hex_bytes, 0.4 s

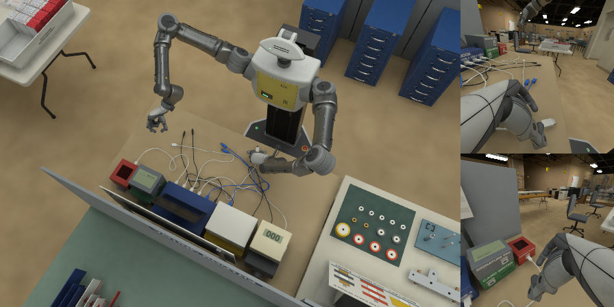R -454 1616 895, 2 85 -53, -100 0 -4, 10, tips 17 32 122, 18 70 123, 7 47 80, -11 43 71. L 59 1804 860, 4 77 64, 100 0 -7, 13, tips 16 -30 122, 18 -71 123, 7 -47 80, -11 -43 71. Base. Camera 1838, -5 90 43, 100 5 0

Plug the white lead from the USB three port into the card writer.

800800800800800800E7D80080080080080080080080080080080080080C8118E5800800800E15800800800800800800800800800800800800800800800
